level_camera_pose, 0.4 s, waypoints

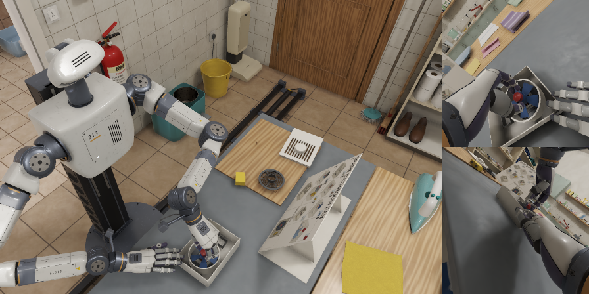R -203 1164 498, 42 91 7, 89 -42 14, 29, tips 55 104 74, 26 144 97, 4 152 102, -17 145 97, -40 122 86. L -42 1087 515, 0 100 -1, -74 1 68, 30, tips 15 -24 125, 24 -69 125, 6 -69 126, -10 -40 66, -22 -39 60. Base. Camera 1156, 1 74 68, 100 -2 0
R449791375542591507589458514029t500500500i500500500m500500500r500500500l500500500 L490772379500600499426501568030t500500500i500500500m500500500r500500500l500500500 B500500500

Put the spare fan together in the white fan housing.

R449793375538592506591461514015t501500500i495496504m500495506r506499502l500502497 L490772378501600500400501496021t500494500i500505500m500506500
